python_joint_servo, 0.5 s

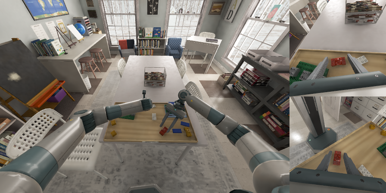R joints 40 38 -46 92 -88 97 -88, 500 -181 62, -40 49 -77, 77 63 0, 48. L joints 60 7 -85 81 -163 80 85, 744 -32 52, 68 8 -73, 11 -99 -1, 80. Torso joints 717. Base. Camera 139 -9 712, 73 -7 -68, -9 -100 0
right.servo_j([0.700, 0.670, -0.810, 1.612, -1.528, 1.691, -1.530])
right.gripper.move(0.048)
left.servo_j([1.044, 0.125, -1.486, 1.411, -2.845, 1.402, 1.487])
left.gripper.move(0.080)
torso.move(0.717)
base.move(0.000, 0.000, 0.000)

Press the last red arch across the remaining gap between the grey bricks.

right.servo_j([0.700, 0.670, -0.809, 1.613, -1.528, 1.692, -1.529])
left.servo_j([1.080, 0.120, -1.588, 1.374, -2.806, 1.344, 1.563])
